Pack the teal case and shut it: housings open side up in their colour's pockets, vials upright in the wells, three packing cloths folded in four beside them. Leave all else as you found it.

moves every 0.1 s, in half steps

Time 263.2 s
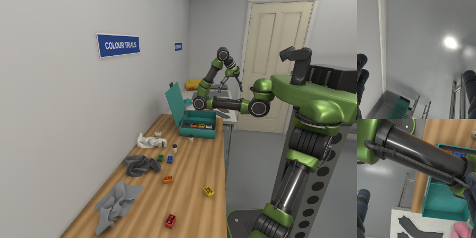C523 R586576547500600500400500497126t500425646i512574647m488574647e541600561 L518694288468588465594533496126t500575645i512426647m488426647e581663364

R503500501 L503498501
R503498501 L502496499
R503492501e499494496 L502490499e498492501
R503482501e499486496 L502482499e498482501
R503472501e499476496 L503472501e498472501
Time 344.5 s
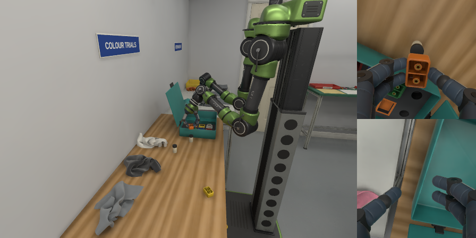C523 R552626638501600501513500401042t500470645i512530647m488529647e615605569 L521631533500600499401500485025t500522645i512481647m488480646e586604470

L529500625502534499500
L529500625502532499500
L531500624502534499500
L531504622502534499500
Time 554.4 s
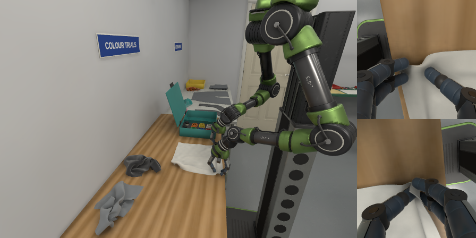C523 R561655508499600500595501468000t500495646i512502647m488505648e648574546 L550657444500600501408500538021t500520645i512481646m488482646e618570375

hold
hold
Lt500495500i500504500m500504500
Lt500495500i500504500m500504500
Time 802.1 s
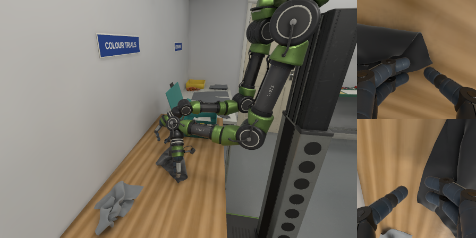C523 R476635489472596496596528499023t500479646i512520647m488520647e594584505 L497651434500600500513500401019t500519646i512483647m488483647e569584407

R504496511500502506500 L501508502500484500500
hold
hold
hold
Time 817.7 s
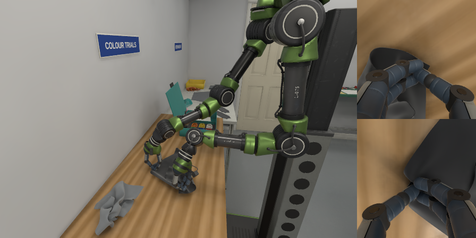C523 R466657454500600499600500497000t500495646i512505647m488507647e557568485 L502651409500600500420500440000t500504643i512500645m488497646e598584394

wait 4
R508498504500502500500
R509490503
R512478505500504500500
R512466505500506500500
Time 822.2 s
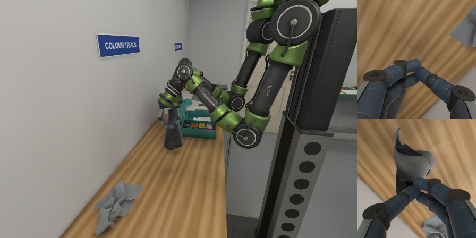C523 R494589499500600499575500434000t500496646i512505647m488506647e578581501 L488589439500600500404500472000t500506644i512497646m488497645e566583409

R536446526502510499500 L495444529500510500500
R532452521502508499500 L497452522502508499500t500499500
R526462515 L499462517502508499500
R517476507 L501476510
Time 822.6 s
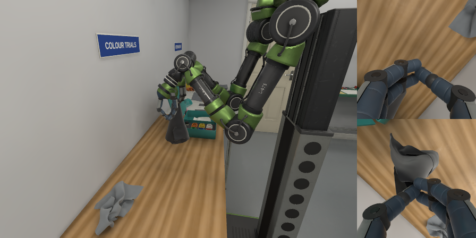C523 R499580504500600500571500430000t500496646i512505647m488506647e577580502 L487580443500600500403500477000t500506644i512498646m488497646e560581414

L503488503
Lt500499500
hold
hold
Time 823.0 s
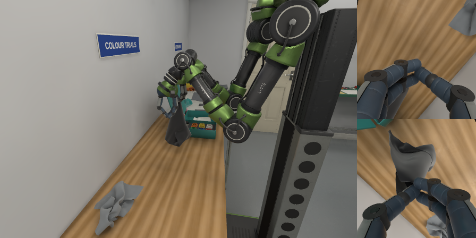C523 R500578504500600500571500430000t500496646i512505647m488506647e576580502 L487578444500600500402500479000t500506644i512498646m488497646e559581414

hold
hold
hold
R501498497
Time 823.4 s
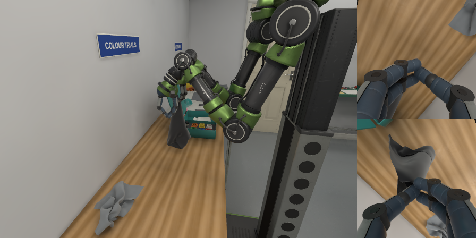C523 R500578504500600500571500430000t500496646i512505647m488506647e576580502 L487578444500600500402500479000t500506644i512498646m488497646e559581414

hold
hold
hold
hold
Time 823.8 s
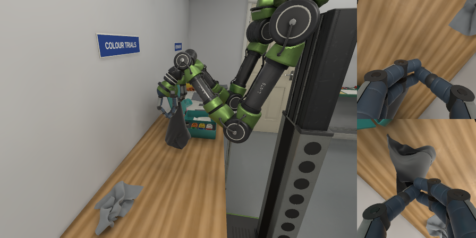C523 R500578504500600500571500430000t500496646i512505647m488506647e576580502 L487578444500600500402500479000t500506644i512498646m488497646e559581414

hold
hold
hold
hold
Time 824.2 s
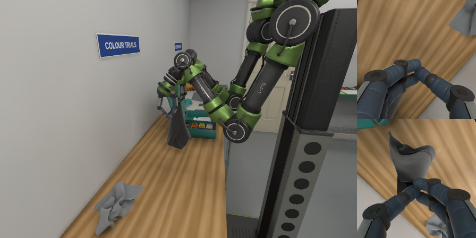C523 R500578504500600500571500430000t500496646i512505647m488506647e576580502 L487578444500600500402500479000t500506644i512498646m488497646e559581414

hold
hold
hold
hold
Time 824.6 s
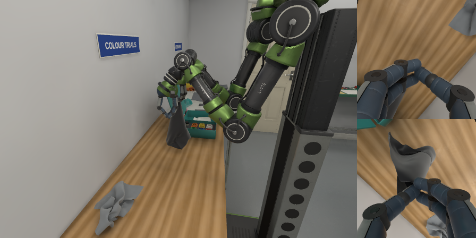C523 R500578504500600500571500430000t500496646i512505647m488506647e576580502 L487578444500600500402500479000t500506644i512498646m488497646e559581414

hold
hold
hold
hold
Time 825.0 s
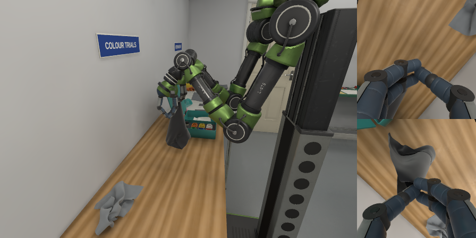C523 R500578504500600500571500430000t500496646i512505647m488506647e576580502 L487578444500600500402500479000t500506644i512498646m488497646e559581414

hold
hold
hold
hold
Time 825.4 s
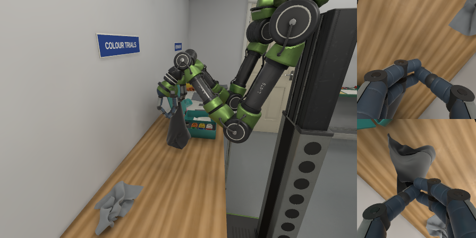C523 R500578504500600500571500430000t500496646i512505647m488506647e576580502 L487578444500600500402500479000t500506644i512498646m488497646e559581414

hold
hold
hold
hold
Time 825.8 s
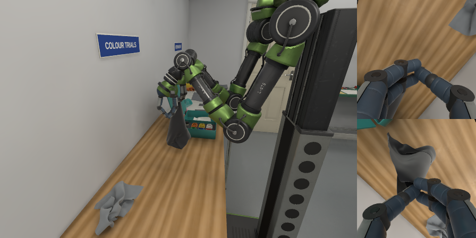C523 R500578504500600500571500430000t500496646i512505647m488506647e576580502 L487578444500600500402500479000t500506644i512498646m488497646e559581414

hold
hold
hold
hold
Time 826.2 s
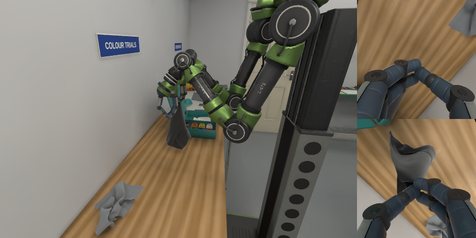C523 R500578504500600500571500430000t500496646i512505647m488506647e576580502 L487578444500600500402500479000t500506644i512498646m488497646e559581414

hold
hold
hold
hold
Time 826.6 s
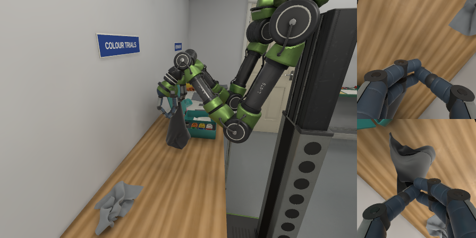C523 R500578504500600500571500430000t500496646i512505647m488506647e576580502 L487578444500600500402500479000t500506644i512498646m488497646e559581414

hold
hold
hold
hold
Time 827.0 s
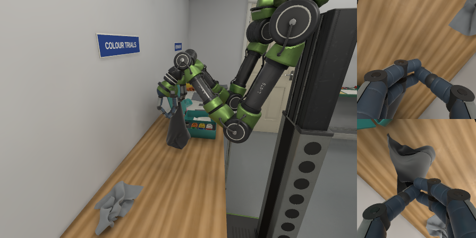C523 R500578504500600500571500430000t500496646i512505647m488506647e576580502 L487578444500600500402500479000t500506644i512498646m488497646e559581414

hold
hold
hold
hold
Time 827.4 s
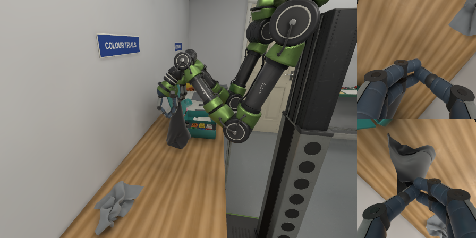C523 R500578504500600500571500430000t500496646i512505647m488506647e576580502 L487578444500600500402500479000t500506644i512498646m488497646e559581414

hold
hold
hold
L504506501504500501500t500501500i500499500m500499500
L506516505509500503500t500508501i500491501m500491501
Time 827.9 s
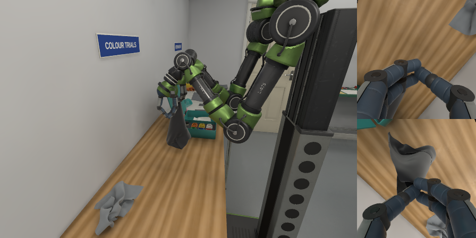C523 R500578504500600500571500430000t500496646i512505647m488506647e576580502 L487579444500600502402500479000t500506644i512497646m488497646e559581414

L511530507518502505500t500516501i500483501m500483501
L513540508525502507500t500519501i500480500m500479500
L516546510530502507500i500484500m500484500
L516546510532502509500i500490500
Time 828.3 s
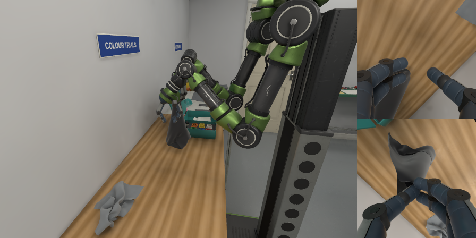C523 R500578504500600500571500430000t500496646i512505647m488506647e576580502 L489586446496599516402500480030t500525645i512478646m488477646e567583409

L514548512534502508500
L514548512534502508500
L514548512532502507500
L516548512532502507500
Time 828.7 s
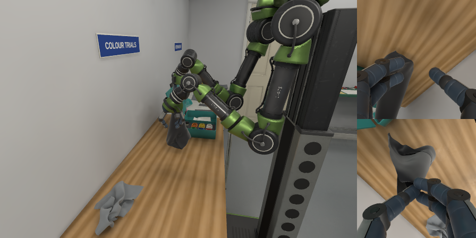C523 R500578504500600500571500430000t500496646i512505647m488506647e576580502 L491594449493594534402499481034t500526645i512475646m488475647e578585401

L518550515532502509500
L517554520532502509500
L519556526532502507500
L520558531533504504500
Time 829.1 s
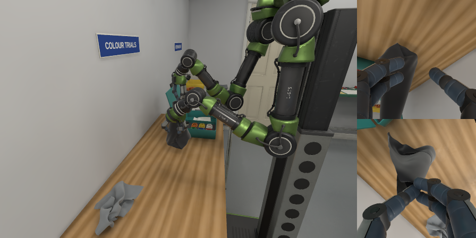C523 R500578504500600500571500430000t500496646i512505647m488506647e576580502 L493603453490585551402499482034t500526645i512475646m488475647e590585396

L520560538533506504500
L522562541533506504500
L522564543533506504500
L524564543533506504500
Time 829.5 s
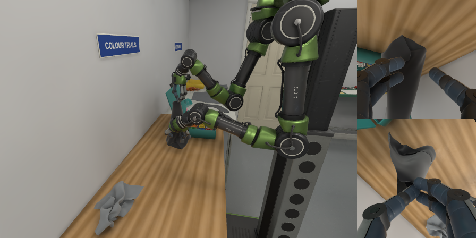C523 R500578504500600500571500430000t500496646i512505647m488506647e576580502 L496612460491575565401500485034t500526645i512475646m488475647e598584393

L522564543533506504500
L522562543531506505500
L518554536527506504500
L515542527520504502500
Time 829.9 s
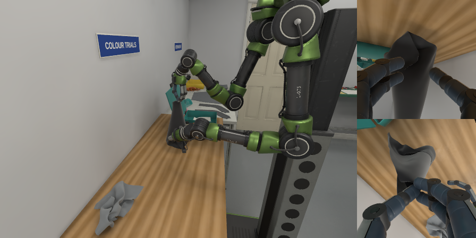C523 R500578504500600500571500430000t500496646i512505647m488506647e576580502 L500623467492562578401500489034t500526645i512475646m488475647e601583391

L509524516513502500500
hold
hold
hold
hold
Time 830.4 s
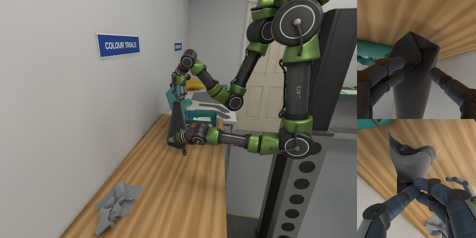C523 R500578504500600500571500430000t500496646i512505647m488506647e576580502 L501626469493558581400501490034t500526645i512475646m488475647e601583391

R500496487499500503500 L500496481496498501500
R498494473 L496494461490494501500
R494490454497500505500 L491492433483490499500
R489486440498498507500 L489490413479486498500
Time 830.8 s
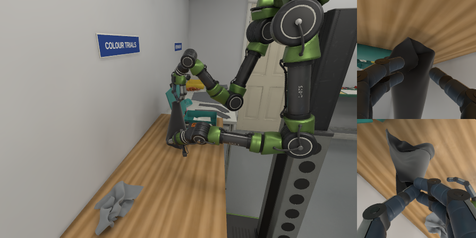C523 R499577499498600499571500430000t500496646i512505647m488506647e575580500 L500625462490563577401500487034t500526645i512475646m488475647e603583391

R488486430498498507500 L487488401477484499500
R488486428498498507500 L487488399475484500500
R488488430498498507500 L487490401475484500500
R487490433497498509500 L486492404472484498500
